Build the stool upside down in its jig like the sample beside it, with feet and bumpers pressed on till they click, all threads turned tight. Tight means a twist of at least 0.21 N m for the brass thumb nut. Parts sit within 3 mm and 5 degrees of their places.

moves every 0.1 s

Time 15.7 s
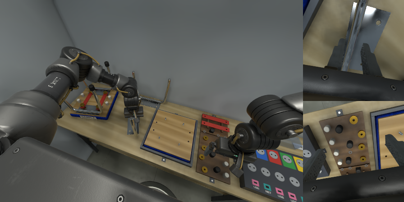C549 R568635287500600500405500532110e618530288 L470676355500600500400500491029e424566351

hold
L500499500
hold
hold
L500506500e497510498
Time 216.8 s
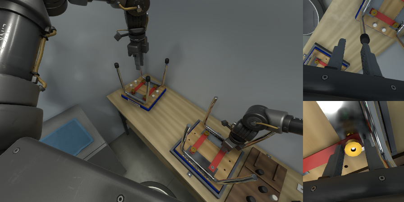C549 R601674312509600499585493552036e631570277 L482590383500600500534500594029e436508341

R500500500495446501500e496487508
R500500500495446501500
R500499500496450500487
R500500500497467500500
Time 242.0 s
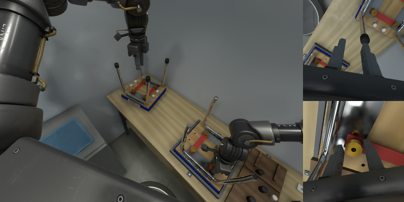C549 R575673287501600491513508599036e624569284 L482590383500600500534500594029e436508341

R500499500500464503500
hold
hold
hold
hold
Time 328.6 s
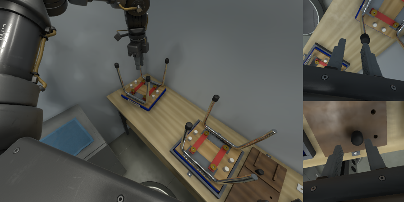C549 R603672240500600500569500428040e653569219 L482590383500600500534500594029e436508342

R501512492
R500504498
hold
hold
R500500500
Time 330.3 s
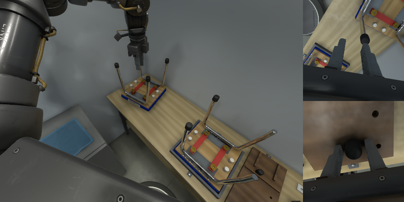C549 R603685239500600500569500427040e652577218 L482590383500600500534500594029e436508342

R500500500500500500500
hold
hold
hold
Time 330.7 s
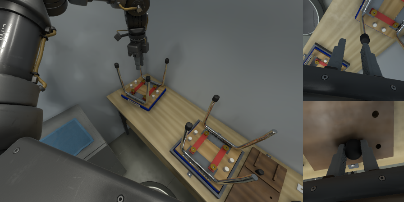C549 R603685239500600500569500427026e652577218 L482590383500600500534500594029e436508342

hold
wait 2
R500491500
R501481502
R502470508
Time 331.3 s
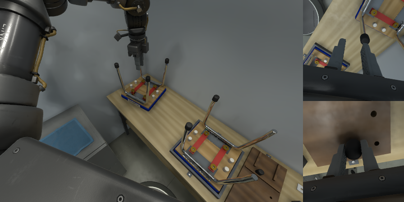C549 R604679239500600501569500427026e652575217 L482590383500600500534500594029e436508342

R502464514
R505459523
R508457532
R509456536e503474523
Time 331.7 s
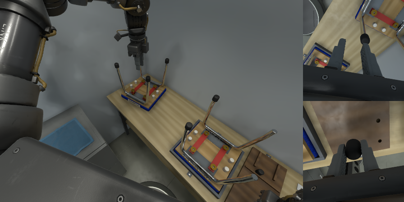C549 R606662250500600501569501427026e654566221 L482590383500600500534500594029e436508342

R509456538e501473525
R510455539e500473522
R509456538e500472520
R509455538e498465520 Le500500500
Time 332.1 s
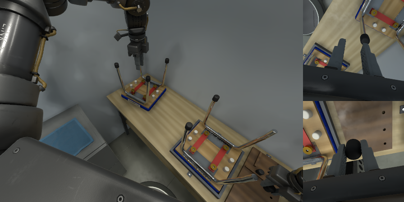C549 R610643266500600501569500427026e654555229 L482590383500600500534500594029e436508341

R509456538e497461519
R509456539e494459520
R509456538e491458519
R509456538e490461517
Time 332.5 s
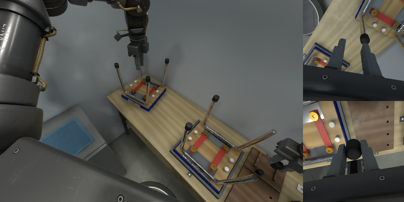C549 R614625282500600500569500427026e651538237 L482590383500600500534500594029e436508341

R509455538e487461517
R509455538e486464517
R509457537e484464516
R509460536e482465516
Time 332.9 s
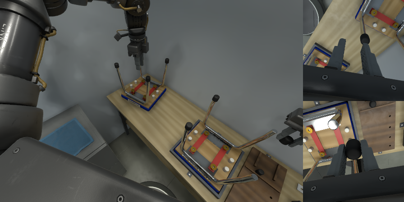C549 R618606297500600500569500427026e645522244 L482590383500600500534500594029e436508341

R509464533e483471516
R506475526
R504488517
R502497508
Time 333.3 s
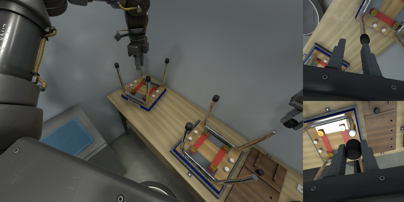C549 R620598307500600500569500427026e640514250 L482590383500600500534500594029e436508341

hold
hold
hold
hold
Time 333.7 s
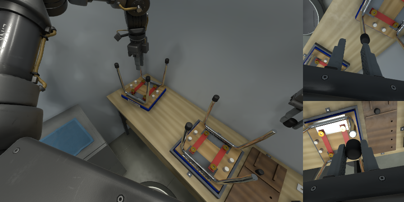C549 R620598307500600500569500427026e640514251 L482590383500600500534500594029e436508342

R500500500
hold
R501506500
R500512500
R500519501
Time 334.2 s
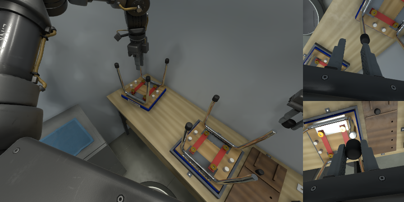C549 R620600307500600500569500427026e640516251 L482590383500600500534500594029e436508342

R500522501
R501522501
R500520501
R500518500
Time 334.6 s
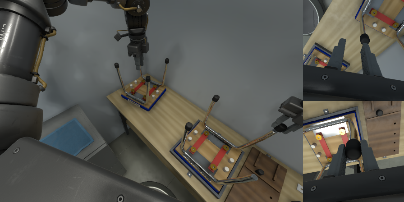C549 R620609308500600500569500427026e641521254 L482590383500600500534500594029e436508341

R500515499
R500514499
R500514500e501505502
R500514500e500505503
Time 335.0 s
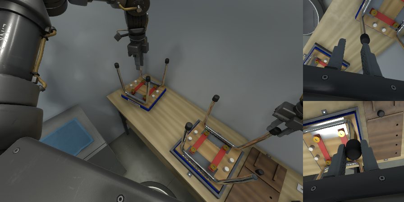C549 R620616308500600500569500427026e642524255 L482590383500600500534500594029e436508342

R500512500e501505502
R500512500
R500514500
R500515500
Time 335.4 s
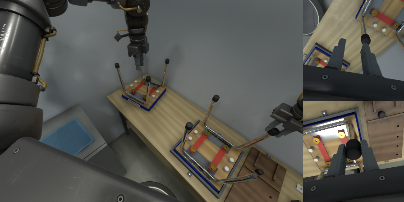C549 R621617309501600501569500427026e643525256 L482590383501600500534500594029e436508343

hold
hold
hold
R500509500
R500505500
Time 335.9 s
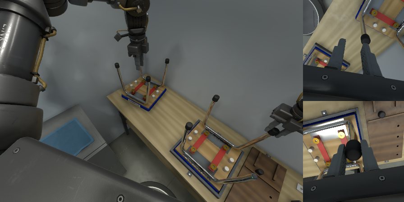C549 R621617308501600501569500427026e642525256 L482590383501600500534500594029e436508342

R500502500
R500499500
R500498500
hold
hold
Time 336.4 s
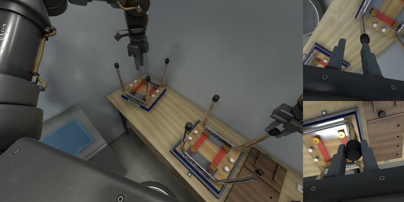C549 R620617308501600501569500427026e642525255 L482590383500600500534500594029e436508341

R500498500499500501514
hold
hold
hold
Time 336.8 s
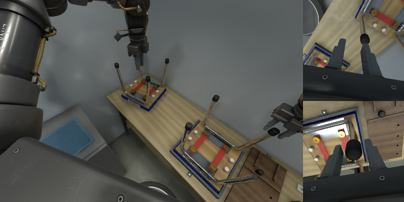C549 R620617308500600500569500427040e642525255 L482590383500600500534500594029e436508341

R499500500500500500500
hold
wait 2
R500487499
R500474499
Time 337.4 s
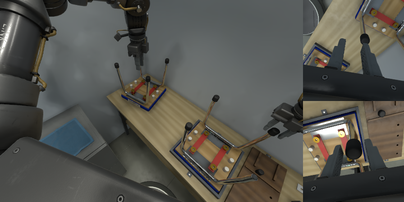C549 R620615307500600500569500427040e642524254 L482590383500600500534500594029e436508341

R500468500
R500471500
R500481500
R500493500
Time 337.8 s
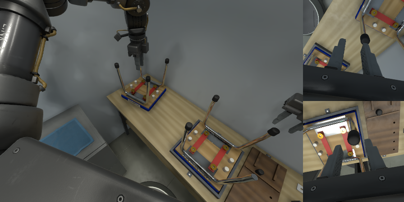C549 R620604308500600501569500427040e641518252 L482590383500600500534500594029e436508342

hold
hold
B500500499
B500500492
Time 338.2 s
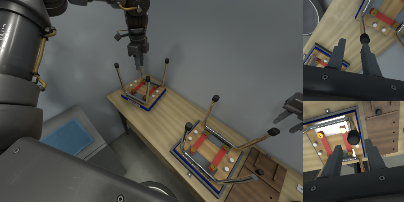C549 R620603308500600501569500427040e641518252 L482590383500600500534500594029e436508341

B500500477
B500500460
R503501498 L504499499 B500500446
B500500437
